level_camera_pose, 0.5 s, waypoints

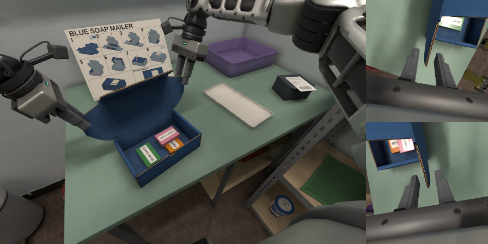R -5 266 461, -25 94 -23, -63 3 78, 28. L -249 268 265, 29 94 19, 63 -3 -78, 27. Base. Head -20 46. Camera 451, 0 72 70, 100 0 0
R499567365475594477437503578028 L438567316529594519563497422027 B500500500 E500500

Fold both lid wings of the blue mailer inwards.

R499567365475594477437503578000 L438567316529594519563497422000
